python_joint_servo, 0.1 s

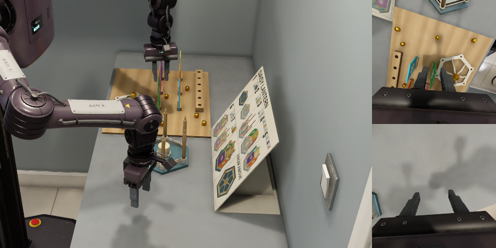R joints 65 44 -86 86 -75 -16 140, 481 -231 95, -1 0 -100, -19 -98 0, 64. L joints 84 68 -103 110 -70 -9 62, 418 306 162, 4 -3 -100, -93 -36 -2, 28. Torso joints 849. Base. Camera 768 -1345 1123, -12 82 -57, 98 18 4
right.servo_j([1.136, 0.777, -1.498, 1.498, -1.308, -0.283, 2.438])
right.gripper.move(0.064)
left.servo_j([1.463, 1.191, -1.798, 1.921, -1.220, -0.149, 1.073])
left.gripper.move(0.028)
torso.move(0.849)
base.move(0.000, 0.000, 0.000)

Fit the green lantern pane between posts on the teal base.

right.servo_j([1.135, 0.776, -1.499, 1.496, -1.307, -0.283, 2.437])
left.servo_j([1.497, 1.222, -1.869, 1.893, -1.208, -0.143, 0.869])
